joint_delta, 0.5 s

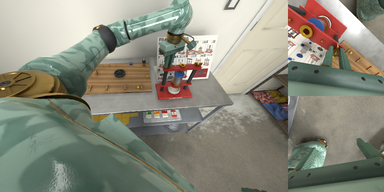R joints 21 68 -48 94 83 -72 43, 351 -449 722, 0 0 -100, 0 -100 0, 110. L joints 88 38 -70 87 130 -131 -17, 537 225 1038, -1 -1 -100, -93 36 1, 17. Torso joints 332. Base. Head 40 55. Camera 123 46 1358, 44 37 -82, 64 -77 0

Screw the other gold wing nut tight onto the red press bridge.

R499501500501500501500500 L488496518500495485416536 B500500500
